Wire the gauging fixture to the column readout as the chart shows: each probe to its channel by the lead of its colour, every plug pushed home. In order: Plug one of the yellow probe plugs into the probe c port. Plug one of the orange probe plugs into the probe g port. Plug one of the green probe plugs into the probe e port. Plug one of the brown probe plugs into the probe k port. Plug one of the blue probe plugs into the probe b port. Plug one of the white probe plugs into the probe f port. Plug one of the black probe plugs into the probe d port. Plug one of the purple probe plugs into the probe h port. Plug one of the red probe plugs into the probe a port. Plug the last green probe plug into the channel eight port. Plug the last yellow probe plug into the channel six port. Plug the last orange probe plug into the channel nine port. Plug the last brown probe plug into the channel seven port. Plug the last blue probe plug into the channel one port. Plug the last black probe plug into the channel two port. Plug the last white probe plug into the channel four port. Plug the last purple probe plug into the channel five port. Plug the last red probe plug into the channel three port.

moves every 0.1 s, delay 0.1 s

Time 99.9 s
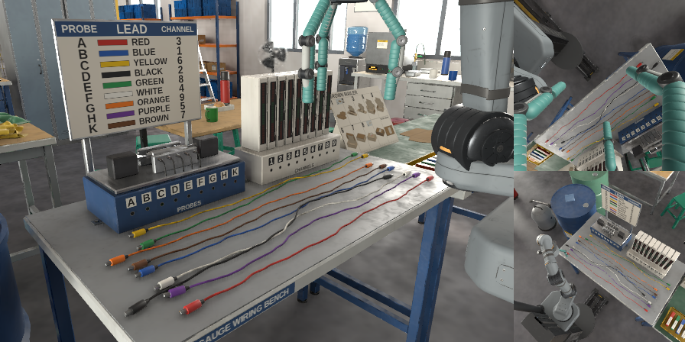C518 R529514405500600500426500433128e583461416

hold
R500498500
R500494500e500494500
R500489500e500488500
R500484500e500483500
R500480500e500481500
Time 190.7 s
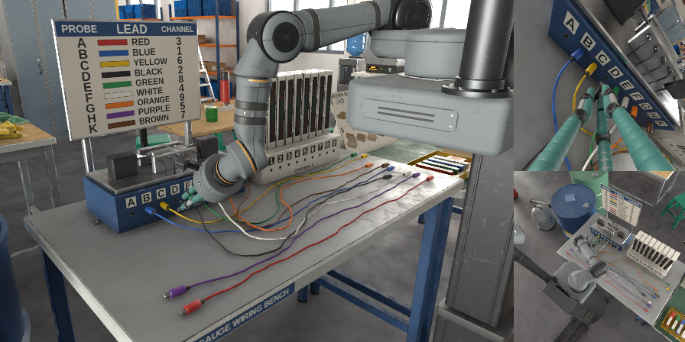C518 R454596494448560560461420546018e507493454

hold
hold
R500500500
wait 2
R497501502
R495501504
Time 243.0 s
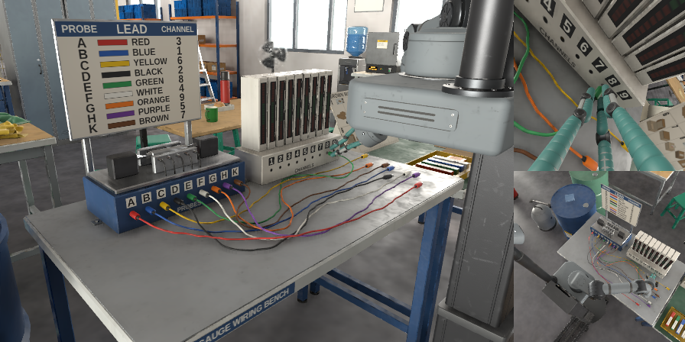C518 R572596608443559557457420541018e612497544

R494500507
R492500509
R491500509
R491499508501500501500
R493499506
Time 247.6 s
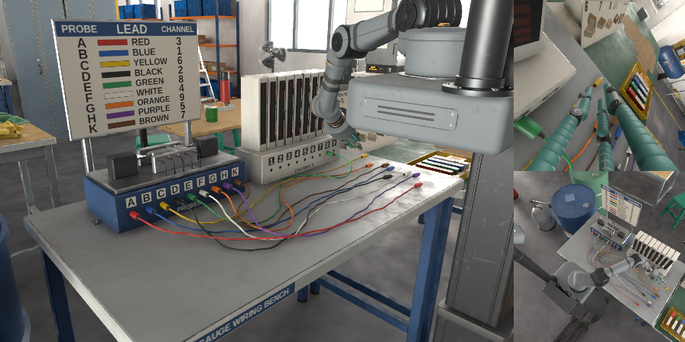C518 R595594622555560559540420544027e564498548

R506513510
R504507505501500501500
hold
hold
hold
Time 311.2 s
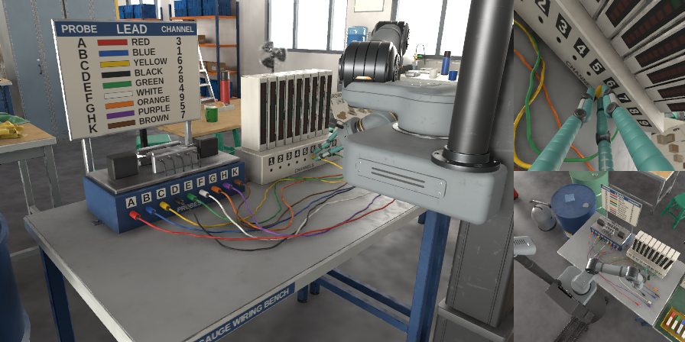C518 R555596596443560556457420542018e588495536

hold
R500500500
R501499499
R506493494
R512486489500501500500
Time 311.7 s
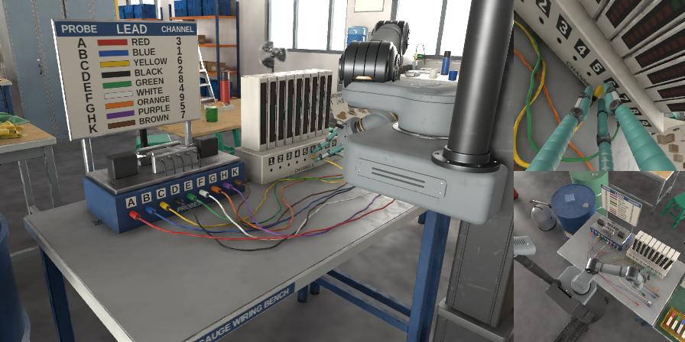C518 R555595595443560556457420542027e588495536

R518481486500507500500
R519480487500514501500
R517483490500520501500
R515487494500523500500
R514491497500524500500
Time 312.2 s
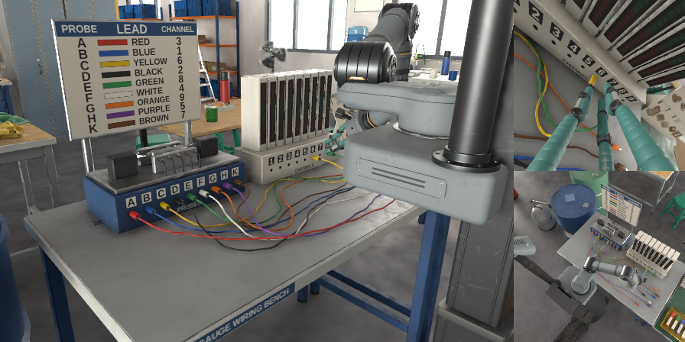C518 R564586589457559568469420550027e589485528

R514494498500524500500
R513496499500525500500
R513497501500525500500
R512499501500525499500
R513501502500525499500
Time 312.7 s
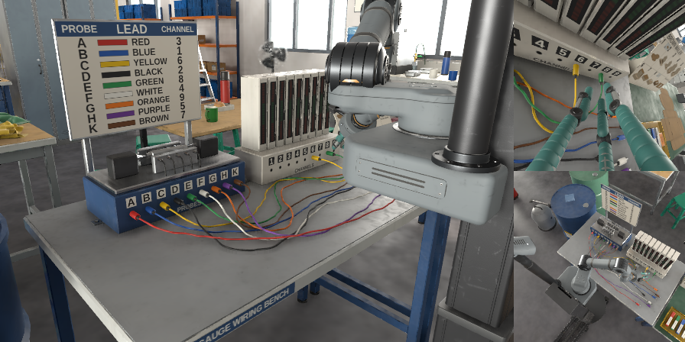C518 R572583588492559580494419559027e575480519

R512502503500525500500
R512503503500525500500
R512504504500526499500
R513505504500526499500
R513508505500525500500
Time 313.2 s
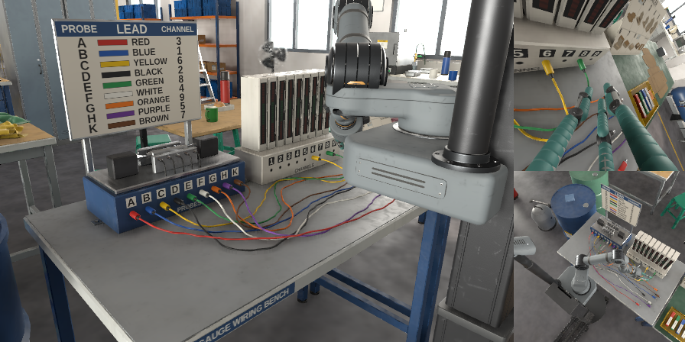C518 R579584590528559575521419555027e557482518

R514510506500525500500
R515513508500524500500
R514516509500521500500
R515519510500515500500
R515521512501509500500
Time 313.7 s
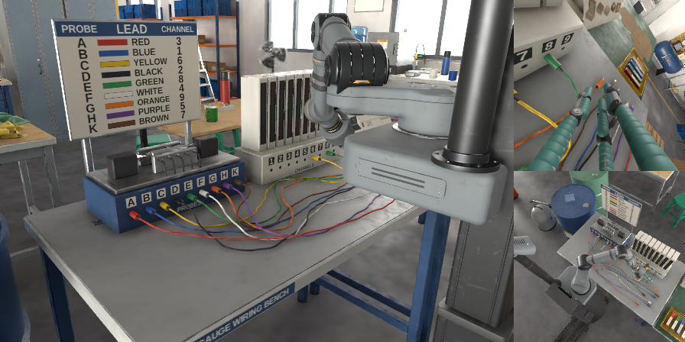C518 R587591593557560557542420542027e546491526

R513518510501505500500
R509513508
R504506504
R501502501500499500500
hold
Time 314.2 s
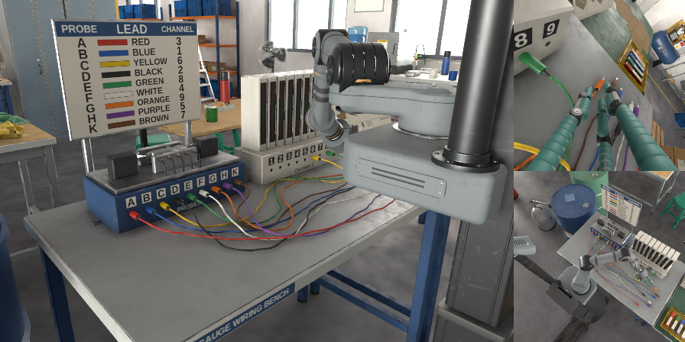C518 R593598597561559553544419539027e548500532

hold
R506501504
R512503509
R516507512500499500500
R516509512
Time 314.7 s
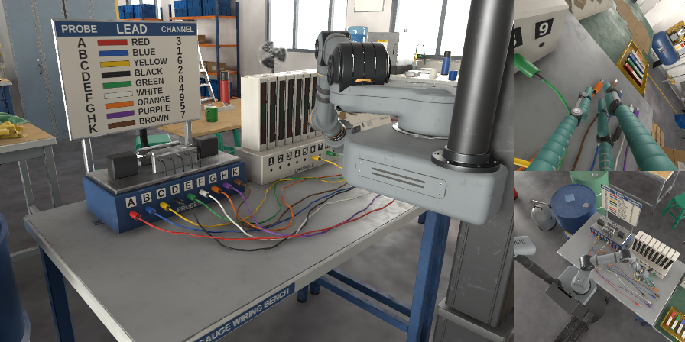C518 R596599600560559554544419539027e550502533

R512510510500498500500
R508511507
R505510503
R502507502
R500505501
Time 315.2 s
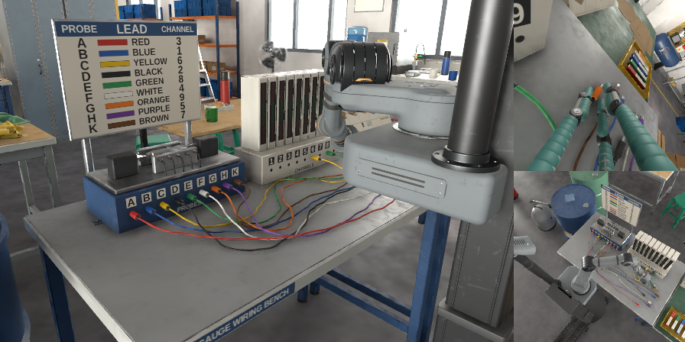C518 R601605604559559555543419540027e555507536

R500502500500500500473
R499502500
hold
hold
hold
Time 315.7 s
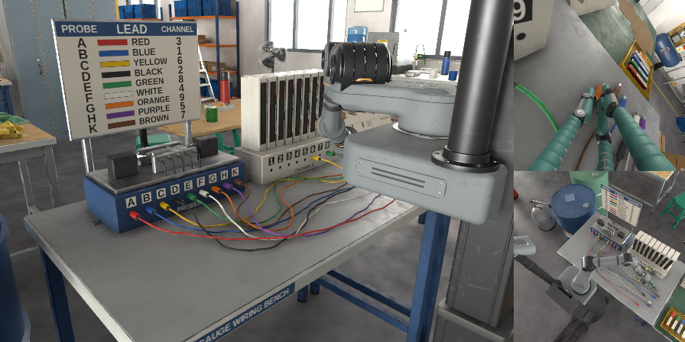C518 R601606604559559555543419540019e555509536

hold
R500499500
R500492500
R500483500
R501477500
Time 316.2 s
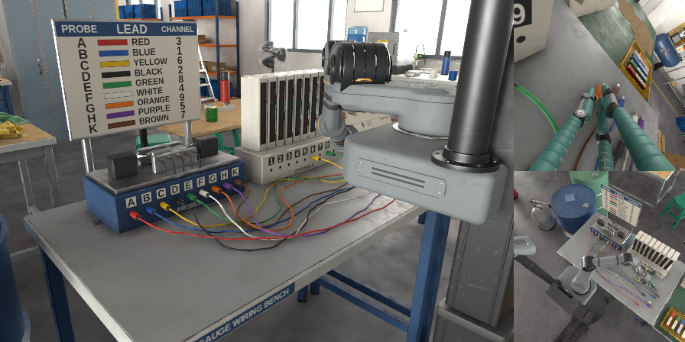C518 R601603604559559555543419540018e555507536

R501477500
R500486500
hold
hold
hold
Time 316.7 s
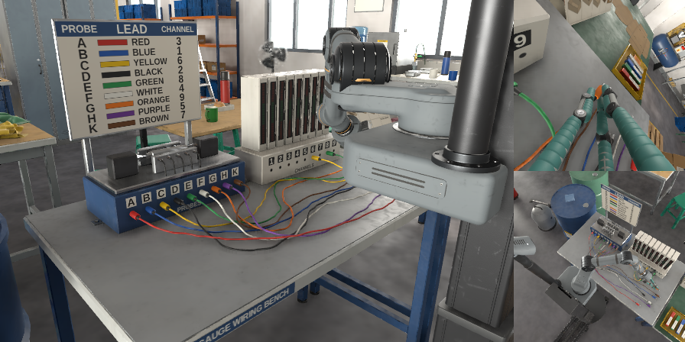C518 R601596604559559555543419540018e555499535

hold
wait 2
R500494501500497500500
R500488501500493500500
R499485499500488500500
R498487499500483500500
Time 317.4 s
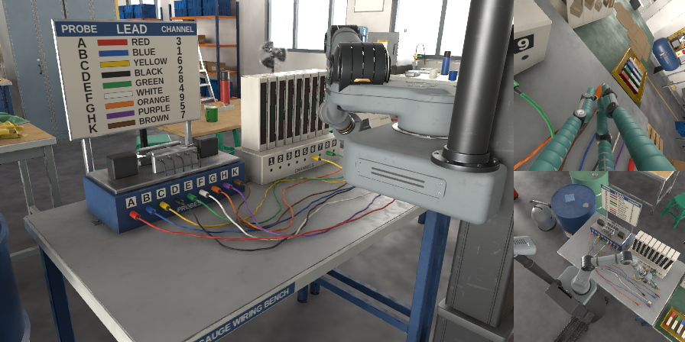C518 R601593604557559558541419542018e556497533

R498489500500480500500
R497492500500478500500
R497495499500477500500
R496497498500476500500
R496498499500476501500
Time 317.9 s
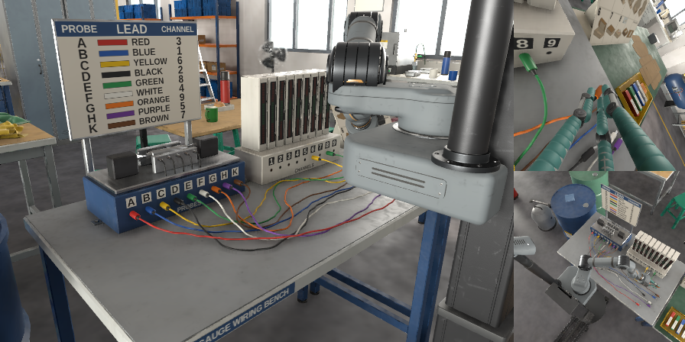C518 R600588604532559574522419554018e568490525

R496500499499476501500
R496502500499476501500
R495503500500476501500
R494503500500475501500
R494504500500475500500
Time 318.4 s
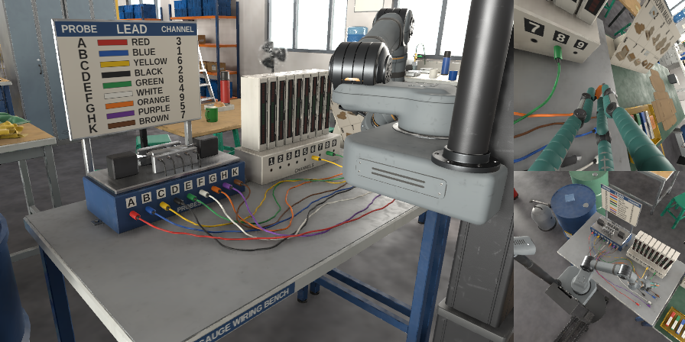C518 R597588603498559580497420559018e587488525

R494506500500476500500
R493507501500476501500
R491507503500476501500
R491508505500477500500
R489509507500479500500
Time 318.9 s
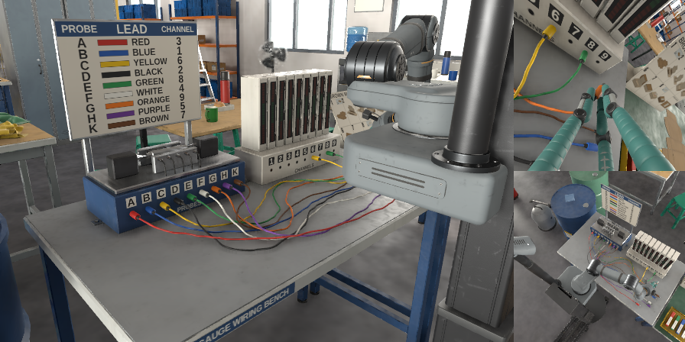C518 R593591604463560571472420552018e605492532

R487509509500481500500
R485508513500487500500
R483507516500493500500
R484504515
R489502511
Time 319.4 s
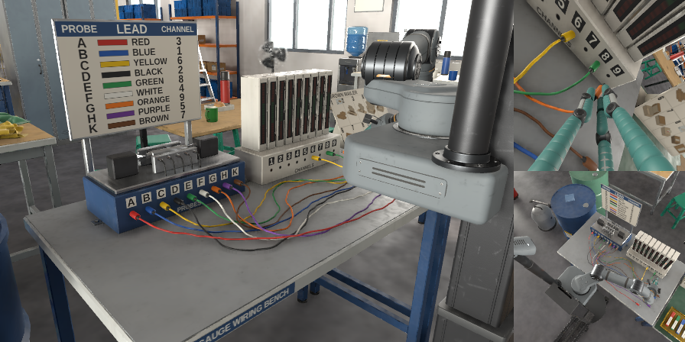C518 R585596610443560556458420543018e610501541

R495500506501500500500
R499500502
R500500501500500500500
hold
hold
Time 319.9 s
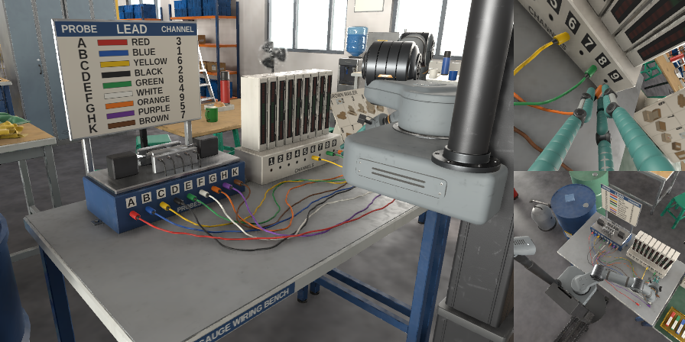C518 R582596613443560557458420542018e607502543

hold
hold
R498499501
R496499502
R495499503499500499500
R495499504
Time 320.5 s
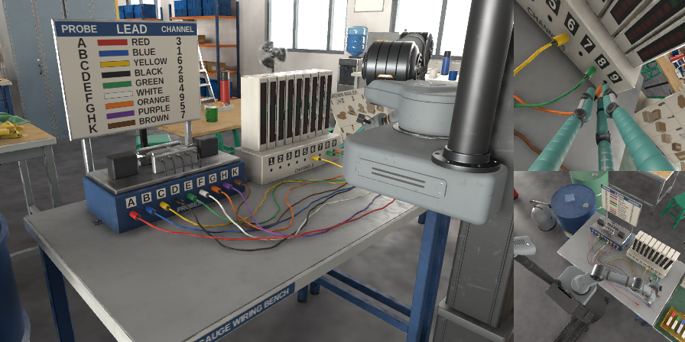C518 R581596613443560556457420542018e607502543

R496500504500500500500
R496500505
R495500505
R494500507
R492500508
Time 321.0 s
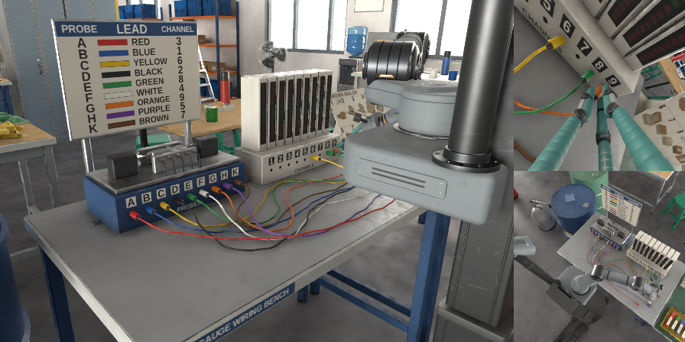C518 R579596615444561556457421543018e605502544

R491500509
R491500508
R493500505
R497500501
R500500497
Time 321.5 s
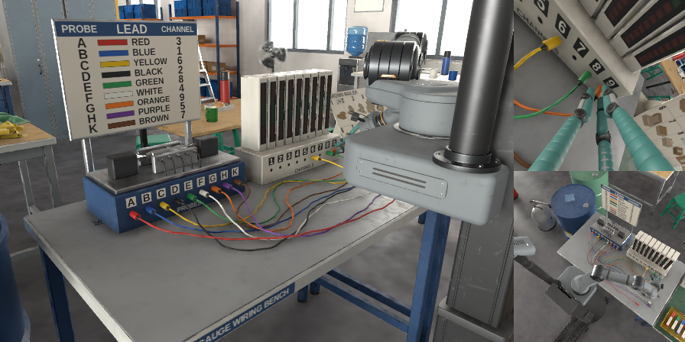C518 R578596617444561556457421544018e604502545

R501499497
hold
R500499497
hold
hold
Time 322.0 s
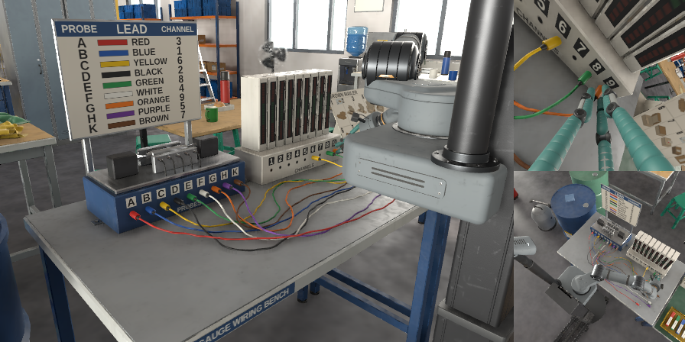C518 R578596617444560557457420543018e604502545

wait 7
R500500498
R499500499500499500515
R499500499500500500509
hold
Re498502498
R501499499
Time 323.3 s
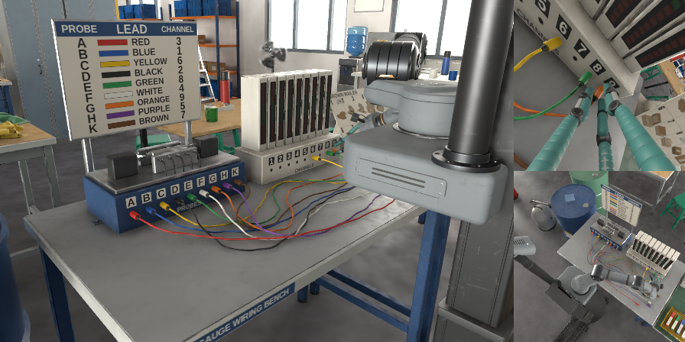C518 R578596617444560557457420543027e604502545

R506493494
R512488489
R515482486500506500500
R516480484500512500500
R514482485500517500500
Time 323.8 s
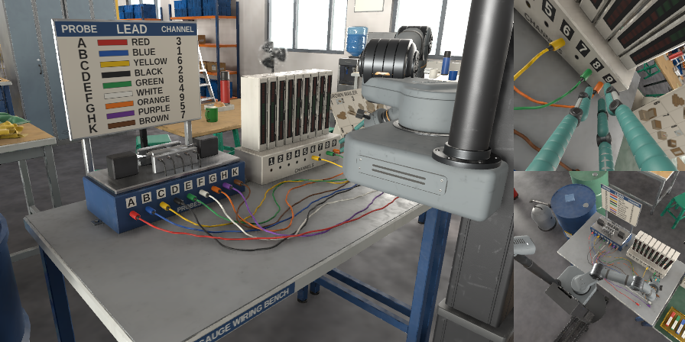C518 R582591613446560559459420544027e605496541

R512487488500521500500
R511491491500522500500e476485478
R510493492500522500500
R509495491500523500500
R508497491500524500500
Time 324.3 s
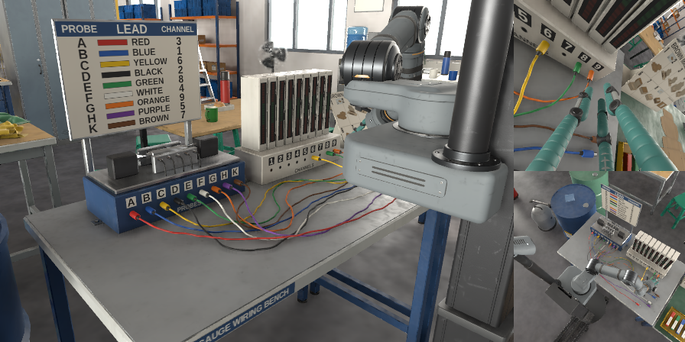C518 R589584606472560575478420555027e596486529

R508498492500524500500
R508500493500523500500
R508501493500523500500
R508502492500524500500
R508502492500524499500
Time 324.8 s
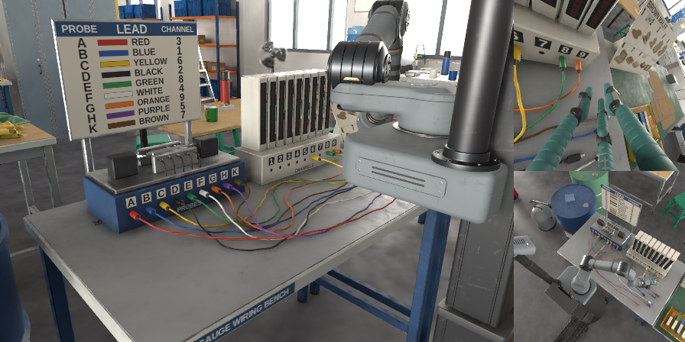C518 R594583602505559580504419559027e579484522

R508504493500524499500
R508506493500524500500
R507507493500524500500
R508508493500524499500
R508510494500523499500
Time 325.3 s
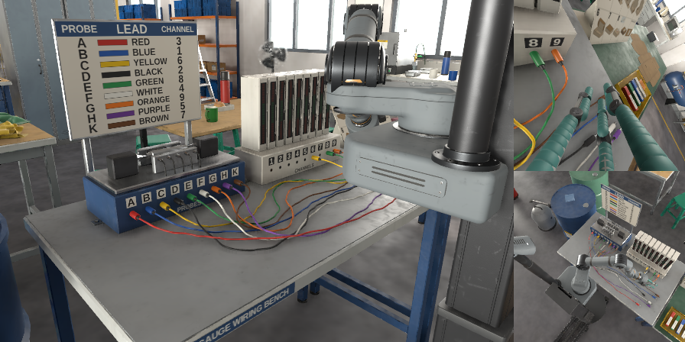C518 R599585597539559571529419552027e563486522

R509512496500521500500
R510515497500519500500
R512519500500514500500
R512520503500508499500
R511517505500504499500
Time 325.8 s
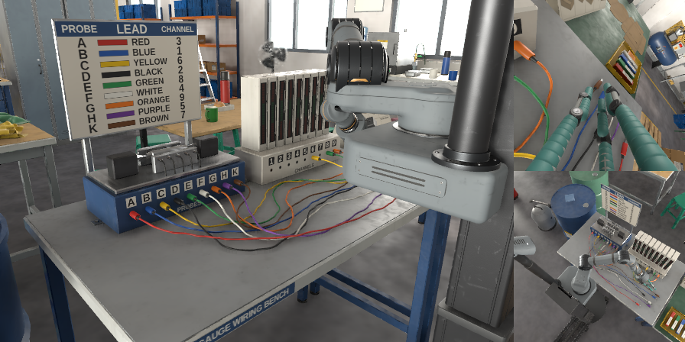C518 R604592595561559553545419538027e555495530

R508513505500501500500
hold
R501501501
hold
hold
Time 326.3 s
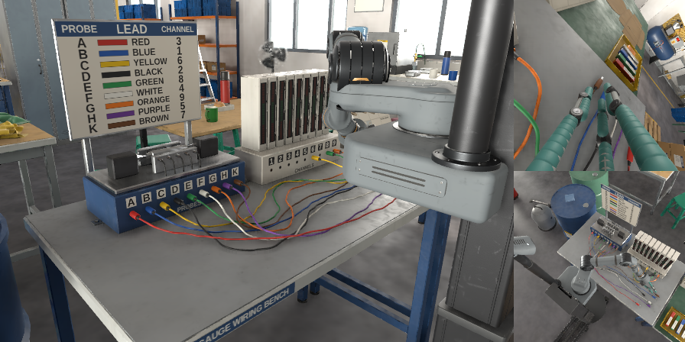C518 R608598597563559550546419537027e557501533

R505502505
R511505510
R515508513500499501500
R515510513
R511511510
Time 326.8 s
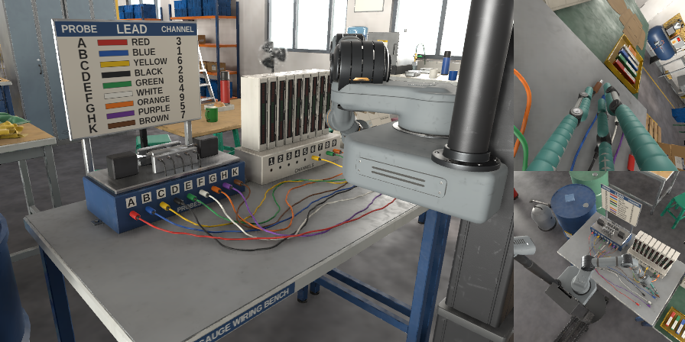C518 R612600601563559551546419537027e561504535

R507511507
R504510505
R503508502
R500505501
R500503500500499500473
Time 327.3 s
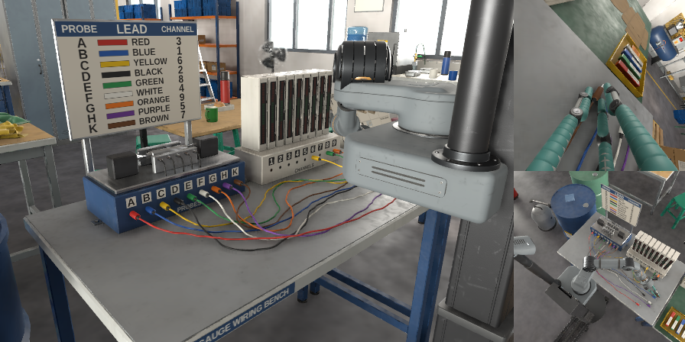C518 R616605604563559551546419537027e564510537

R499503500
R499503499
hold
hold
hold
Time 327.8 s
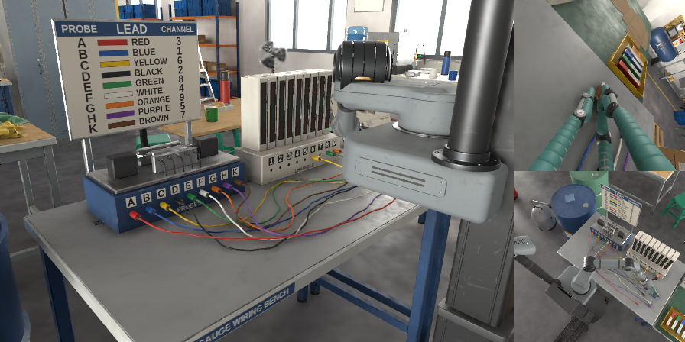C518 R616606604562559552545419538018e564510537

R500500500
R500492500
R500484500
R500477500
R501477500
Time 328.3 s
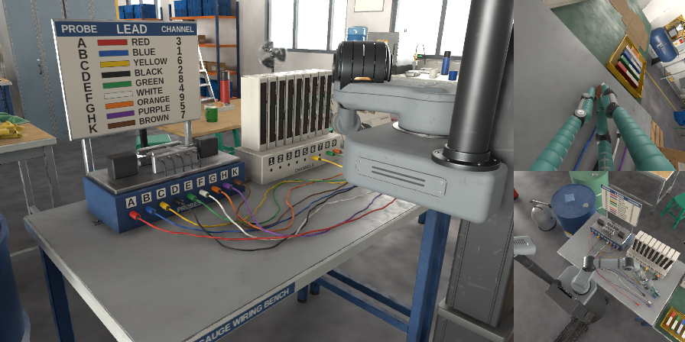C518 R616602604562559552545419538018e564507537

R501485501
hold
hold
R500500500
hold
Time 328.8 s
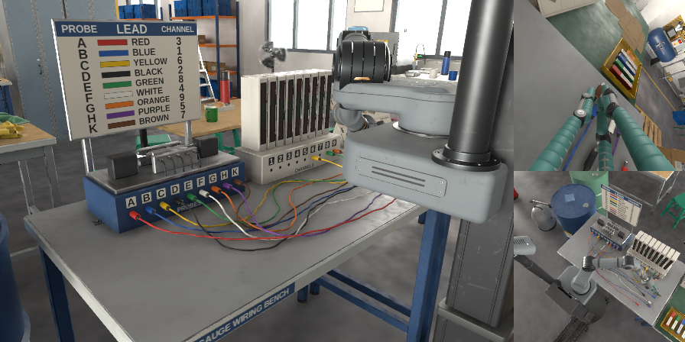C518 R616596604562559551545419538018e564501536

hold
hold
R498494500500497500500
R495488500500494500500
R492486499500488500500
R489487497500483500500
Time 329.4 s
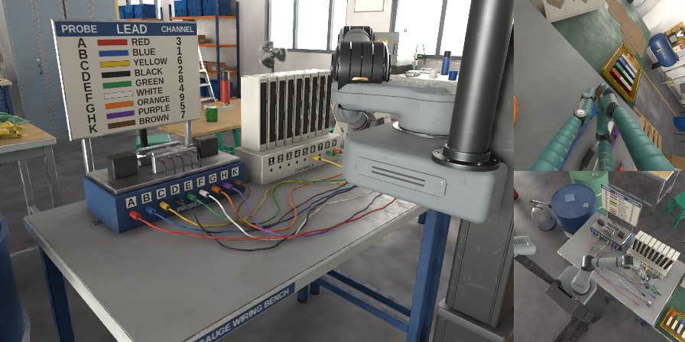C518 R614593604559559556543419541018e564499534

R486489495500480500500
R483492494500478500500
R482495493500477500500
R481497491500477501500
R480498491500476501500
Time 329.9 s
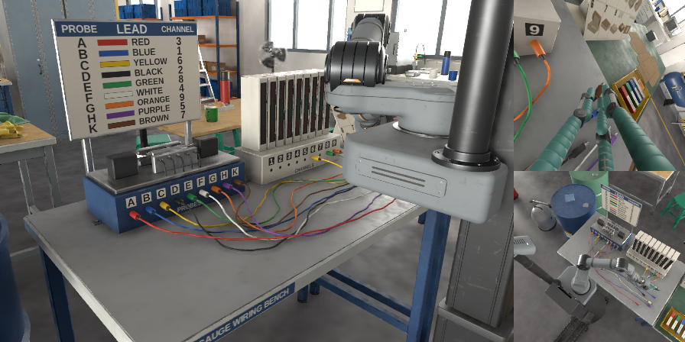C518 R606588601533559574523419554018e570491523

R479500491500476500500
R479502491500476500500
R479503491499476501500
R479504491499476501500
R478505492500476501500
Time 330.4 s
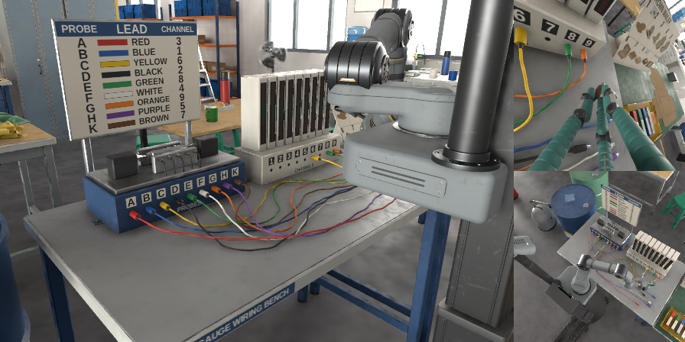C518 R594588596499559580498420559018e582488518

R477506493500476501500
R476507493500476500500
R477507495500476500500
R476508497500477501500
R477509500500478500500
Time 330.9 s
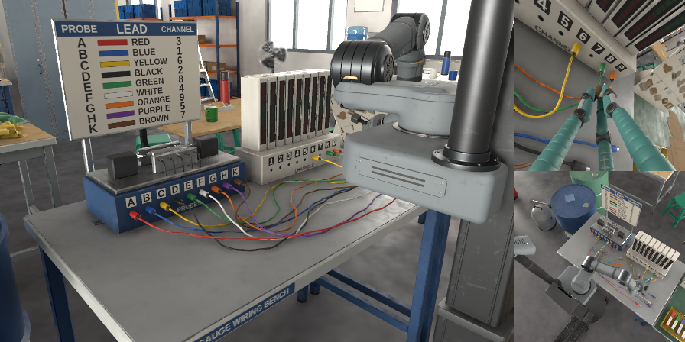C518 R581591592464559572473420553018e594491522

R477509503500481500500
R477508508500487500500
R478507513500493500500
R482505513500497500500
R488502511
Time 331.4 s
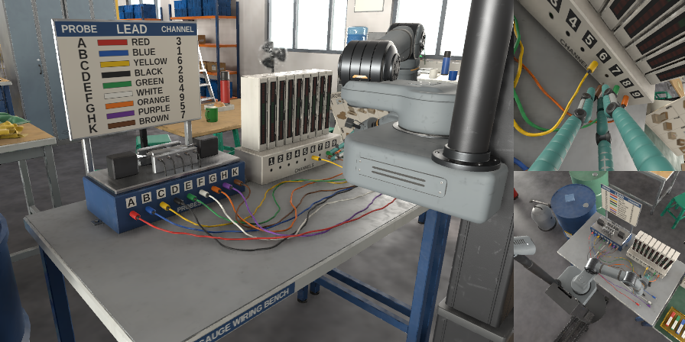C518 R569596596447560560460420544018e596497532

R495500506
R498499502
hold
R500500500
hold
hold
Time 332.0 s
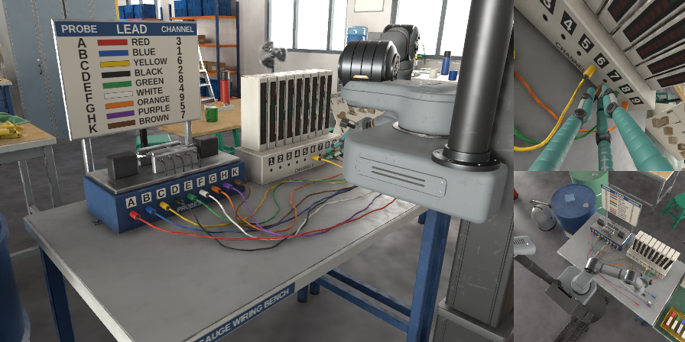C518 R566596598447559560460420544018e593498533

hold
R499499501
R497499503500499500500
R496500504
R496500504
R496500504
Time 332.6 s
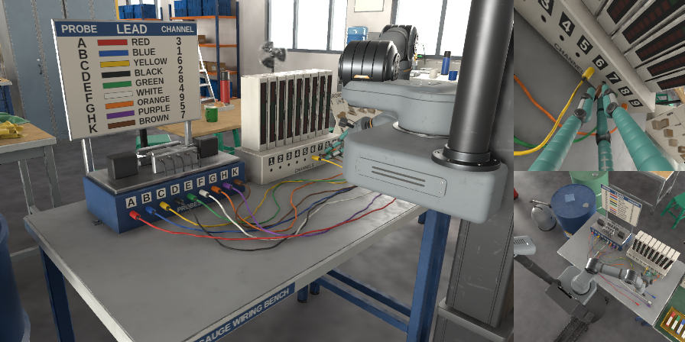C518 R565596600446559560460420544018e592498534

R496500504
R495500505
R493500507
R492500509
R492500509
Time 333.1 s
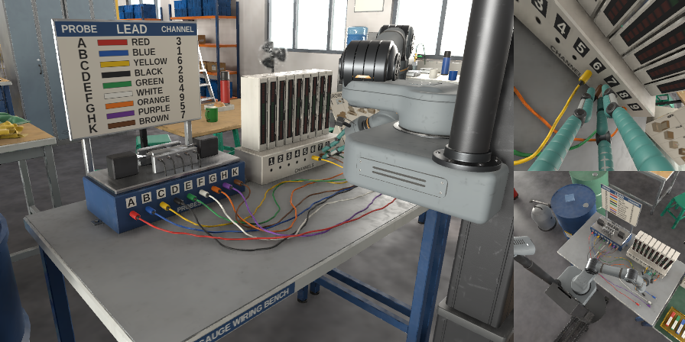C518 R563596602446560559460420545018e591498535

R492500509
R495500505501500500500
R498499502
R501499498e501502495
R502499497
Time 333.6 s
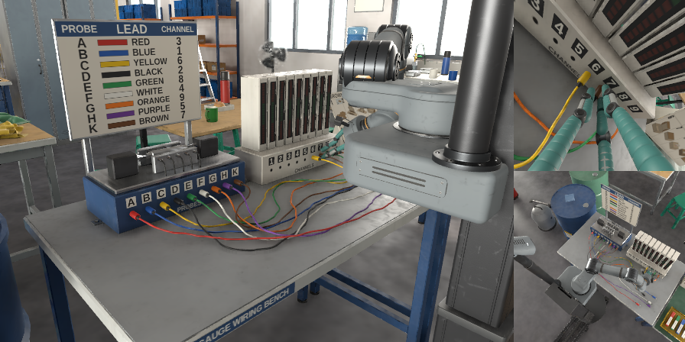C518 R563596603447560559459420545018e590498536

hold
hold
hold
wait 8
R501499499
R500499500499500500514
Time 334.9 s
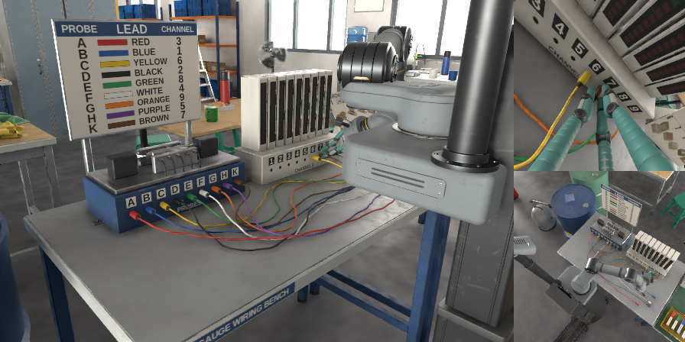C518 R563596602446560560460420544018e590498535

R500499500500500500509
hold
hold
R501500499
R505494494
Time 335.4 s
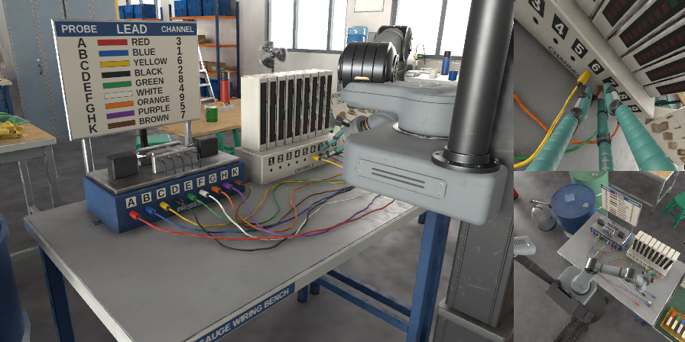C518 R563596602446560560460420544027e590498535

R512487488500501500500
R517481484500507500500
R520479482500513500500
R519483485500518500500
R518487489500522500500
